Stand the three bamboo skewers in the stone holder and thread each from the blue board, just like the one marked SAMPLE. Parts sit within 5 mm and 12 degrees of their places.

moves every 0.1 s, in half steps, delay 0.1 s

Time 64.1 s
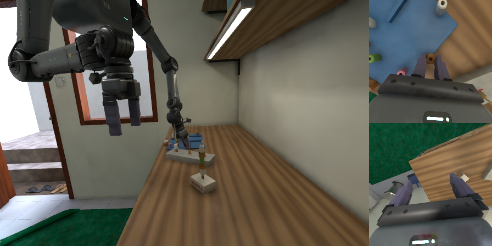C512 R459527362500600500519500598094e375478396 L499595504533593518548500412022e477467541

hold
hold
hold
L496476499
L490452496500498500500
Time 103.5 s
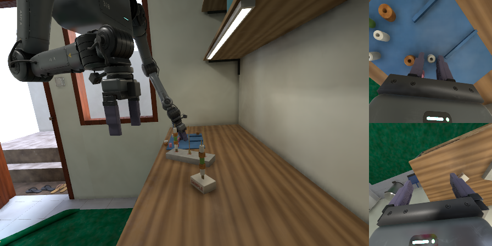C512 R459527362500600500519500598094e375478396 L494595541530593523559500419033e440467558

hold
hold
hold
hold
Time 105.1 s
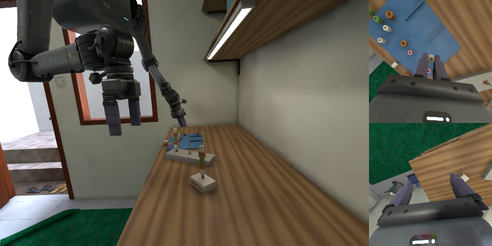C512 R459527362500600500519500598094e375478396 L495562520530593522558500419018e438457568

L501424431
L501428431
L503440424500498500500
L503454415
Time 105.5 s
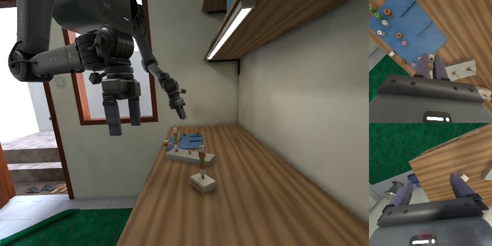C512 R459527362500600500519500598094e375478396 L495546505530593522559500419018e439461565

L503472404
L504490400
L504498400
L501502400
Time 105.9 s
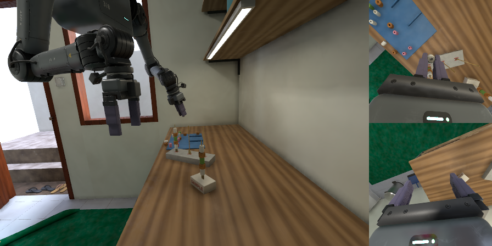C512 R459527362500600500519500598094e375478396 L495541483530593523559500419018e449471552

L500508407
L501514417
L501518442
L500518466
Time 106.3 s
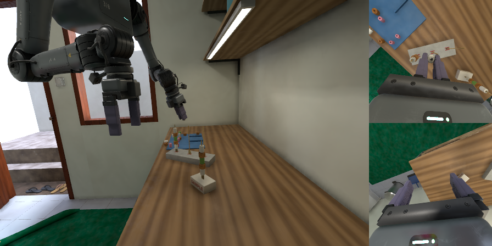C512 R459527362500600500519500598094e375478396 L496543464530593523559500419018e456478537

L499512484
hold
hold
hold
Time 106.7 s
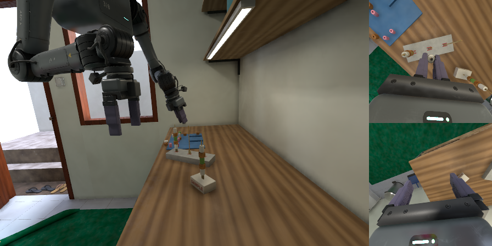C512 R459527362500600500519500598094e375478396 L496545461530593523559500419018e457479535

hold
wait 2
L507500507
L514500511
L518502513
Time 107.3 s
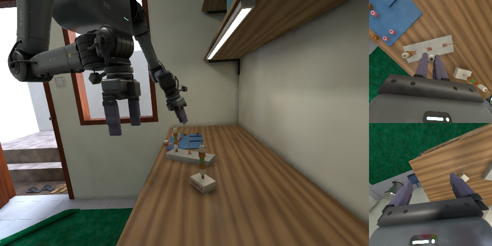C512 R459527362500600500519500598094e375478396 L497545462530593523559500419018e457478535

L520506514
L517508511
L511508508
L506510503
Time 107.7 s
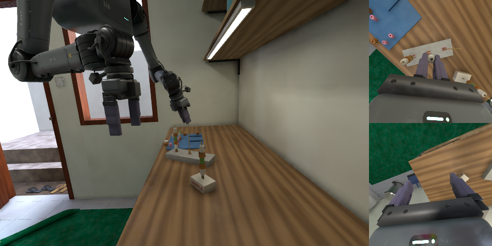C512 R459527362500600500519500598094e375478396 L501546464530593523559500419018e456478536

L501514501
L500520500
L500526500
L500538500
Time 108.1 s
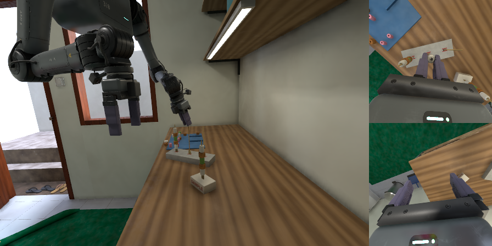C512 R459527362500600500519500598094e375478396 L501551464530593523559500419018e457478536

L499550501
L499564499
L499576499
L500586500e508508472
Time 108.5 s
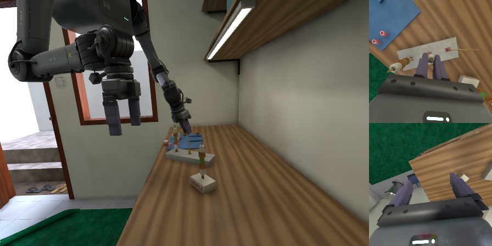C512 R459527362500600500519500598094e375478396 L501565464530593523559500419018e460479532

L500592500e503510463
L499576499
L500552500
L499530501
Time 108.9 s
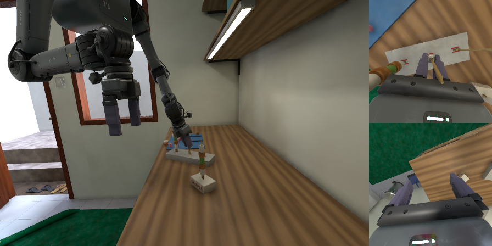C512 R459527362500600500519500598094e375478396 L501582464530593523559500419018e461481524

L500514500
hold
hold
L499500501
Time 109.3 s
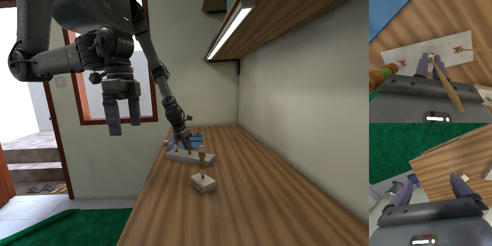C512 R459527362500600500519500598094e375478396 L501583464530593523559500419018e461481523

hold
hold
L500500500500500500511
hold
hold
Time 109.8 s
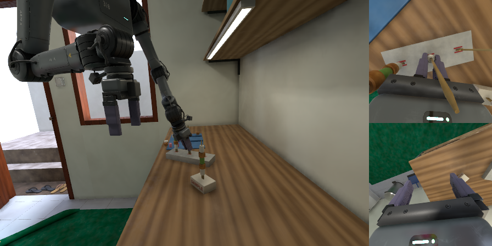C512 R459527362500600500519500598094e375478396 L501584464530593522559500419018e461481523

hold
hold
hold
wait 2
L483490489500500500511
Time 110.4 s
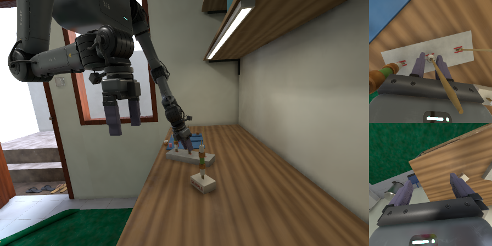C512 R459527362500600500519500598094e375478396 L501584464530593522559500419029e461481523

L466474477
L462450476
L469424483
L480408497
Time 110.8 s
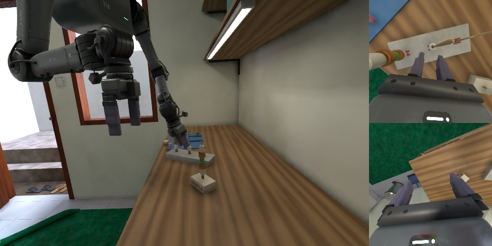C512 R459527362500600500519500598094e375478396 L493572460530593522559500419040e461480527

L493402507500498500500
L499398513500496500500
L500400517500496500500
L497414540500494500500
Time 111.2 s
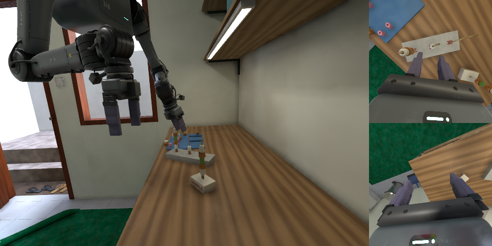C512 R459527362500600500519500598094e375478396 L492550462530593522561499421040e458478536

L496432564501492501500
L495462588503492500500
L493488600501492499500
L493498606500490500500
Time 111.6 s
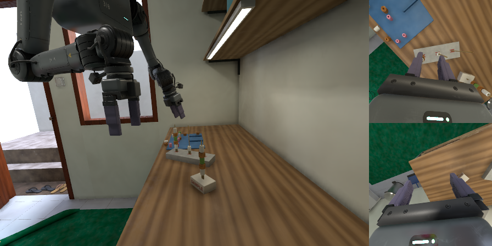C512 R459527362500600500519500598094e375478396 L491541480528593524565500424040e450471552

L492502605500490500500
L490510603501490499500
L492520602501488499500
L493540592500488500500
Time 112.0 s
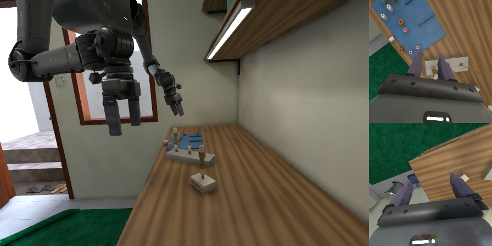C512 R459527362500600500519500598094e375478396 L489543503526593526572499430040e438461565

L493558583500486500500e441490509
L493568578500486500500e449500497
L493572575501486499500e459502493
L493570575501484499500e469506489
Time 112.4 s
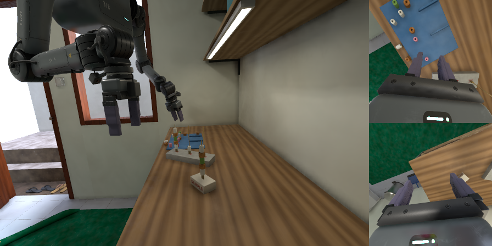C512 R459527362500600500519500598094e375478396 L487557521523593529579500438040e426460565

L492570574500482500500e475508486
L493572575500482500500e480512483
L492572574500482500500
L492566568500482500500
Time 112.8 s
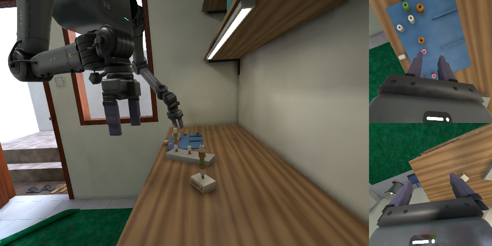C512 R459527362500600500519500598094e375478396 L485574537519593532586500450040e421463561

L493560564500482500500
L496546550500486500500
L496528530500492500500
L500512514
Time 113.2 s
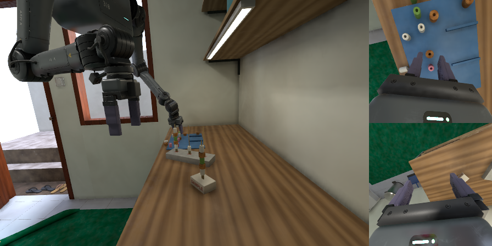C512 R459527362500600500519500598094e375478396 L484584548515593534591500459040e421466557

hold
hold
L499500499
hold
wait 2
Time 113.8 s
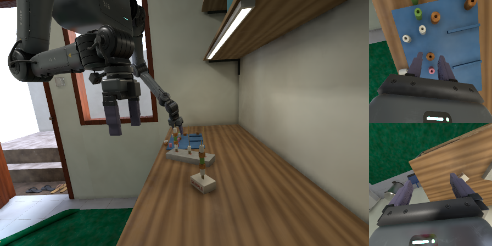C512 R459527362500600500519500598094e375478396 L484585549515593534591500459040e421466557

L500514500
L500530500
L501534499
L501532499
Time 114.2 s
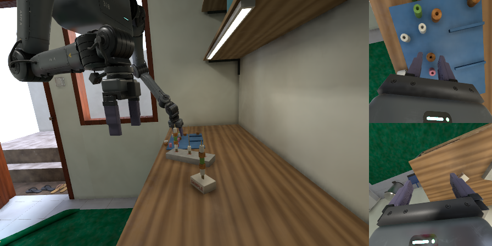C512 R459527362500600500519500598094e375478396 L484590548515593534591500459040e424469555

L500528500
L500522500
hold
L501502501
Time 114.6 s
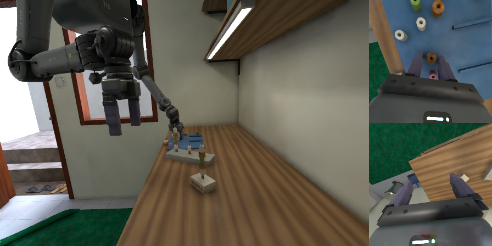C512 R459527362500600500519500598094e375478396 L484594548515593534591500459040e426471552

L500500500500498500480
hold
hold
hold
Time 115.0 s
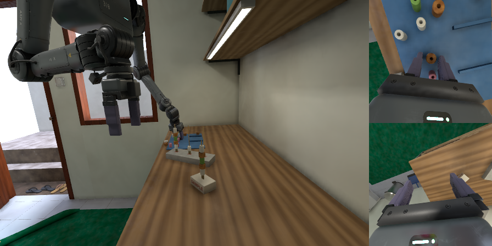C512 R459527362500600500519500598094e375478396 L484594548515593534592500460034e426472552

hold
hold
hold
hold
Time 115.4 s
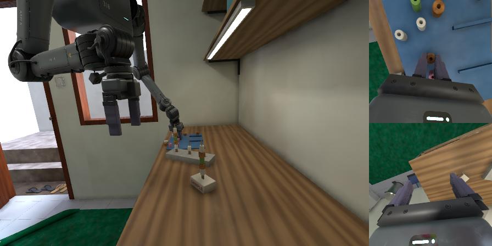C512 R459527362500600500519500598094e375478396 L484594548515593534592500460021e426472552

L500478497
L501452490500502500500
L504432470
L507422448500502500500e477480520
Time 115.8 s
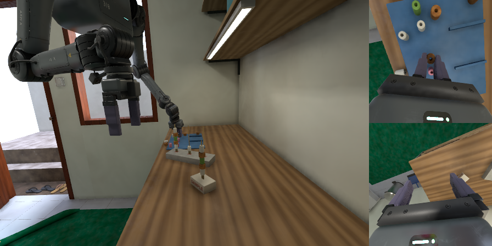C512 R459527362500600500519500598094e375478396 L485585545515593534591500459021e423468556

L510422434500504500500
L511424426500504500500
L514424426
L513424425500504500500
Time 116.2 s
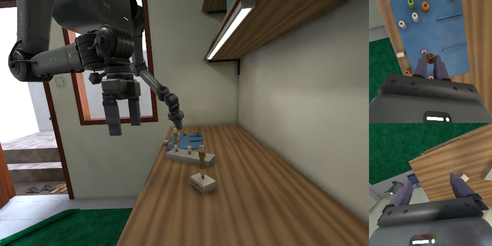C512 R459527362500600500519500598094e375478396 L487568530516593534590500457021e421465559

L511424424
L513424425500504500500
L513424425
L513426422500504500500
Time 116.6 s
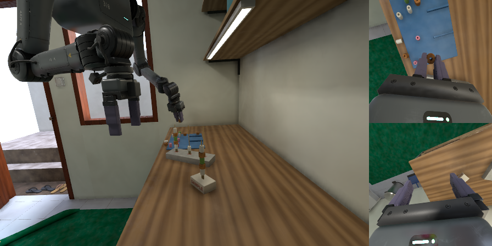C512 R459527362500600500519500598094e375478396 L490550513518593533589499454021e427465560

L514440412
L515460405501504501500
L515480397
L515494394500504500500
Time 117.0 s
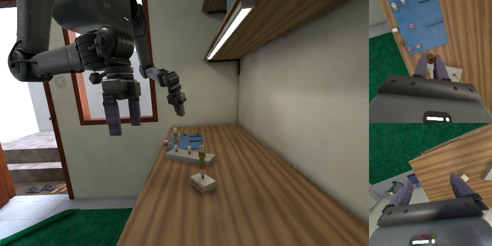C512 R459527362500600500519500598094e375478396 L493541493518593533588500452021e439472552

L515500394
L515500394499504501500
L514506398499504501500
L514514409500504500500
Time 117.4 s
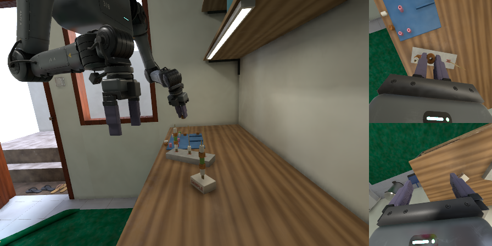C512 R459527362500600500519500598094e375478396 L496541469519593532586500449021e450480534

L511518435
L506518460
L500512483
hold
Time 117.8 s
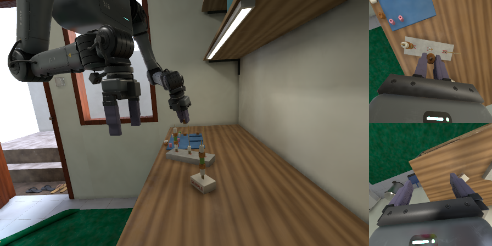C512 R459527362500600500519500598094e375478396 L498545459520593533586500448021e454482525

hold
hold
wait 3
L504500507
L510502516
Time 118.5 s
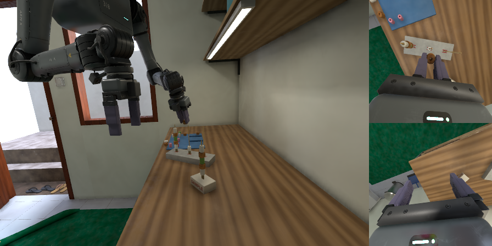C512 R459527362500600500519500598094e375478396 L498545459520593532586500448021e454482526

L513504518
L513504518
L510506516
L507508513
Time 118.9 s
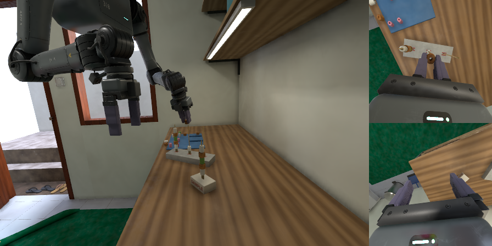C512 R459527362500600500519500598094e375478396 L500546463520593532586500448021e453482528

L503510506
L501514501
L500520500
L500526500
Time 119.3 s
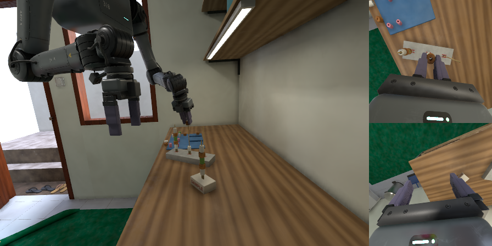C512 R459527362500600500519500598094e375478396 L501548465520593532586500448021e453482528

L500538500
L499550501
L499564501
L500574500
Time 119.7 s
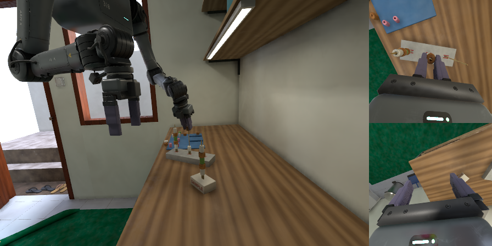C512 R459527362500600500519500598094e375478396 L501558465519593532586500448021e455482526

L501572499
L499562499
L500544500
L500528500
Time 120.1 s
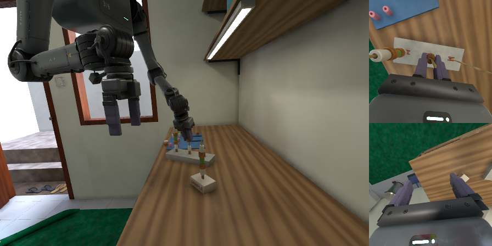C512 R459527362500600500519500598094e375478396 L501573465519593533586500448021e456483521

L500518500
L500510500
hold
hold
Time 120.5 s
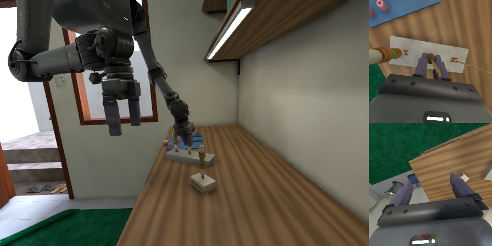C512 R459527362500600500519500598094e375478396 L501577465520593532586500448021e457483519

hold
L500500500500500500515
hold
hold
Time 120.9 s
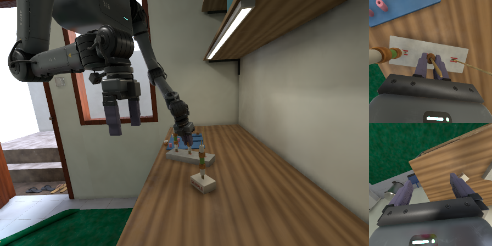C512 R459527362500600500519500598094e375478396 L501577465520593532586500448028e457483519

hold
hold
hold
L491482489500500500497
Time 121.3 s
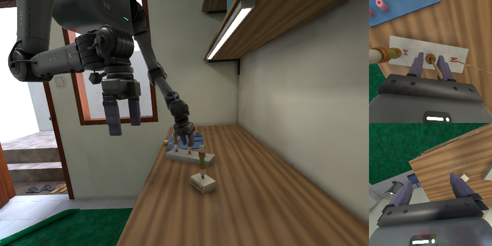C512 R459527362500600500519500598094e375478396 L501577465520593532586500448036e457483519

L486464483
L499456510500496500500
L517454551500490500500
L533460581500488500500
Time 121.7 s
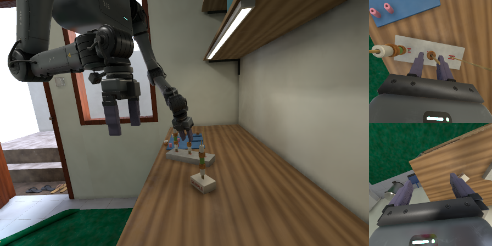C512 R459527362500600500519500598094e375478396 L501567467519593533587499451033e454482525

L537472590500490500500
L534480593500490500500
L529486596500490500500
L510498598500492500500
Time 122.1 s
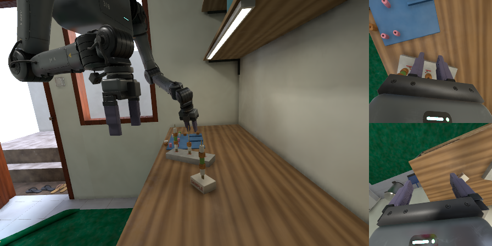C512 R459527362500600500519500598094e375478396 L509562488516593533591499459033e447480536

L490512600500492500500
L476520598500492500500e451484541
L472524596501492499500e449482537
L471526595501494499500e453480535
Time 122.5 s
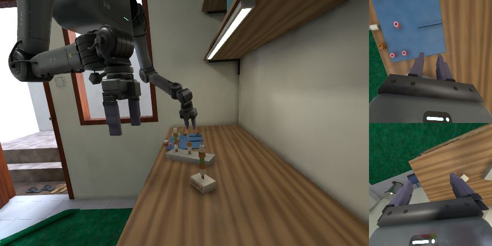C512 R459527362500600500519500598094e375478396 L505566510514593534593500464033e436476545

L471526595500494500500e459478533
L471526595500494500500e462478530
L471526595
L471526595500496500500
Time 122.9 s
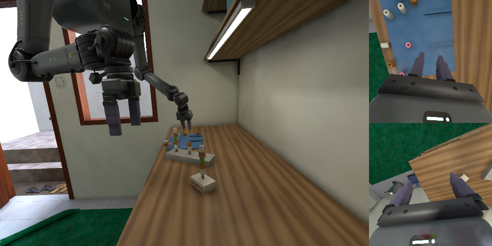C512 R459527362500600500519500598094e375478396 L498572531512593535595500468033e427471552

L469524596500496500500
L471524595500496500500
L469526596
L471526595500498500500
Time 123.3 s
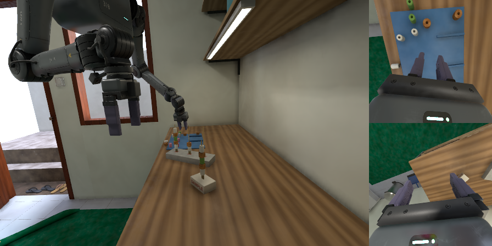C512 R459527362500600500519500598094e375478396 L491578553511593535595500470033e422467557

L471524595
L472524588500498500500e493488513
L475522579e496492507
L480516559
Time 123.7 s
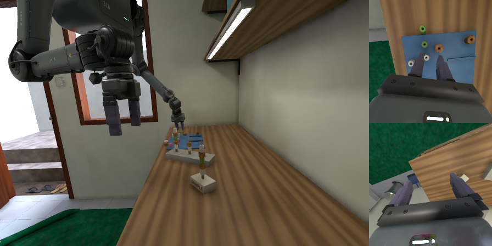C512 R459527362500600500519500598094e375478396 L485583572511593535596500472033e421464560

L489510540
L494504520
hold
L500500500
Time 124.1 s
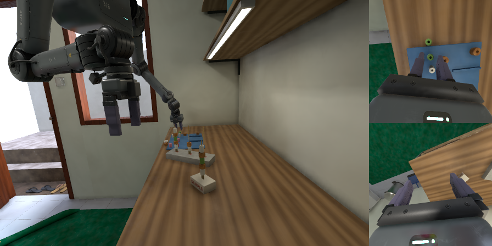C512 R459527362500600500519500598094e375478396 L484585578511593535596500472033e421463561

hold
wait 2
L501514499
L501530499
L501534499
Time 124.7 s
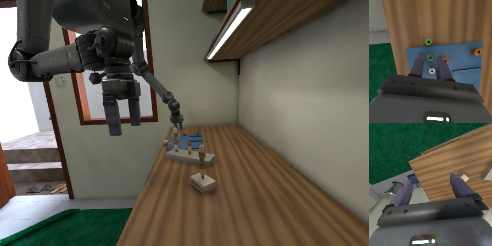C512 R459527362500600500519500598094e375478396 L484588578511593535596500472033e423465559

L500532497
L500526500
L500522500
L500512500
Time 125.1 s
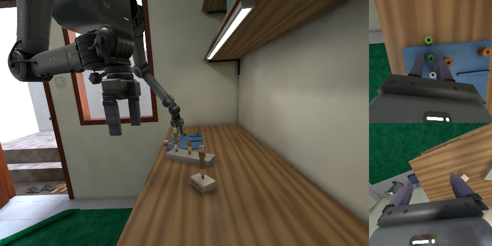C512 R459527362500600500519500598094e375478396 L484594578511593535596500472033e427469556

hold
hold
L500500500501500499483
hold
hold
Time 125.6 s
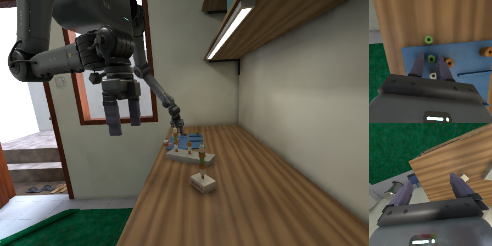C512 R459527362500600500519500598094e375478396 L484595578511593536596499472033e427469556

hold
hold
hold
hold
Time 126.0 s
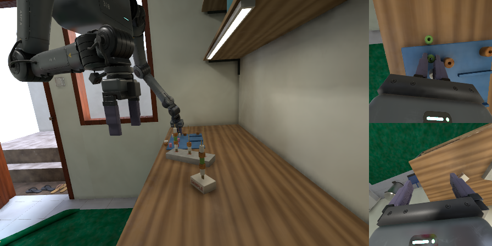C512 R459527362500600500519500598094e375478396 L484595578511593536596499472017e427469556

hold
L501476496
L501450487
L503436466501502501500
L506432441500504500500
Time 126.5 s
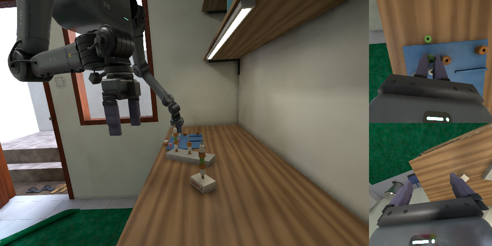C512 R459527362500600500519500598094e375478396 L484587575511593536596499471017e422464560

L510430422499506501500
L510432417499506501500e475486506
L511434415500506500500e479494501
L510436414500506500500e486496500
